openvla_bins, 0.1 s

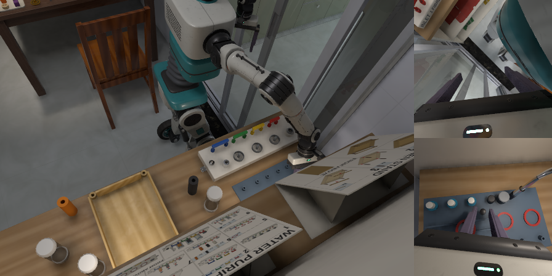R 391 204 1214, 3 86 51, -97 15 -20, 35. L 144 -441 1390, -8 52 85, -99 -17 0, 128. Base. Camera 1164, 9 -52 -85

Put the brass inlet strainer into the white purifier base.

128 130 129 128 128 128 69 128 128 128 128 128 128 255 128 128 128
